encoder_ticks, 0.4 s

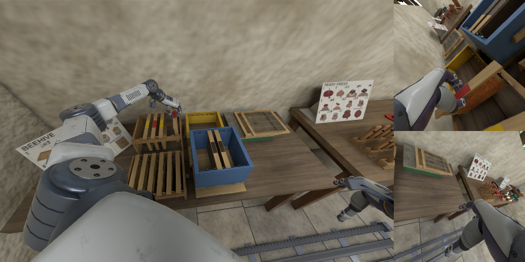R joints 27 43 -20 131 36 -101 41, 480 -240 304, 0 0 -100, 100 0 0, 96, tips 15 -12 123, 24 106 124, 7 107 125, -10 40 66, -22 39 60. L joints 45 71 -47 68 107 -59 -67, 562 538 222, 11 10 -99, -68 73 0, 18, tips 15 -30 124, 23 -64 125, 5 -63 125, -9 -40 59, -21 -40 54. Torso joints 790. Base. Head 36 46. Camera 116 47 742, 57 40 -72, 58 -81 0
2360,2539,1822,3543,2457,903,2511,96,15,-12,123,24,106,124,7,107,125,-10,40,66,-22,39,60,2559,2857,1513,2823,3269,1379,1283,18,15,-30,124,23,-64,125,5,-63,125,-9,-40,59,-21,-40,54,790,0,0,2048,2452,2570

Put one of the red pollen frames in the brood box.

2358,2540,1824,3545,2458,904,2511,96,15,-11,123,24,106,124,7,107,125,-10,40,66,-21,39,60,2689,2895,1521,2876,3233,1255,1381,4,18,-54,116,21,-52,121,6,-52,120,-10,-41,57,-21,-40,53,790,0,0,2048,2451,2570
